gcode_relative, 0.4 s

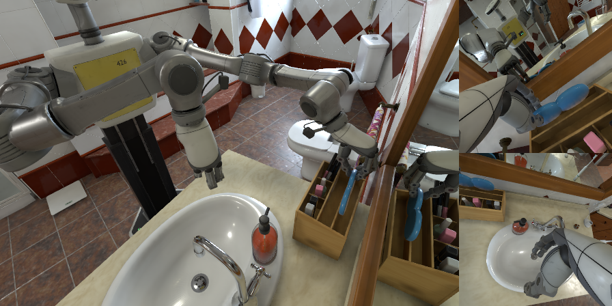R 658 0 311, -49 18 -85, 80 -30 -52, 65, tips 12 10 134, 26 91 136, 7 91 135, -11 43 71. L 889 324 193, 12 3 -99, -96 -24 -13, 7, tips 16 -37 134, 25 -59 135, 7 -60 135, -11 -55 131. Camera 1034 -206 686, -62 46 -64, 66 74 -11

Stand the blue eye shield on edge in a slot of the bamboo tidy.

T1 G91 G1 X0.0 Y-0.1 Z0.0 A0.0 B0.0 C0.0 S64.9
T2 G91 G1 X3.6 Y1.0 Z-2.0 A0.5 B-0.8 C0.0 S0.0
